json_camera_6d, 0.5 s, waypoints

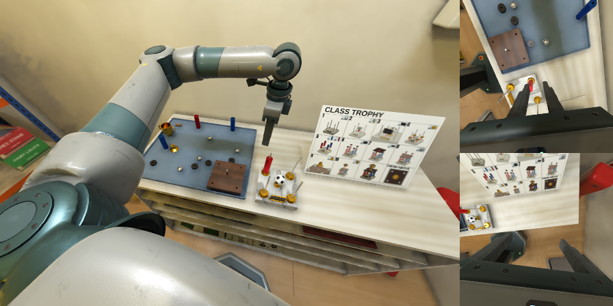R 549 35 293, 0 66 75, 88 35 -31, 128. L 139 -55 574, 0 66 75, 36 -70 61, 36. Head 28 49. Camera 600, 0 -66 -75
{"right": {"position": [0.549, 0.035, 0.293], "rotation": [0.466, -0.666, 0.582, 0.885, 0.350, -0.308], "gripper": 0.128}, "left": {"position": [0.139, -0.055, 0.574], "rotation": [-0.931, -0.271, 0.243, 0.364, -0.702, 0.612], "gripper": 0.036}, "head": [0.485, 0.850]}

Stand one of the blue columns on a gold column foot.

{"right": {"position": [0.548, 0.035, 0.293], "rotation": [0.466, -0.666, 0.583, 0.885, 0.349, -0.309], "gripper": 0.128}, "left": {"position": [0.055, -0.173, 0.726], "rotation": [-0.931, -0.273, 0.241, 0.364, -0.702, 0.612], "gripper": 0.042}, "head": [0.485, 0.850]}
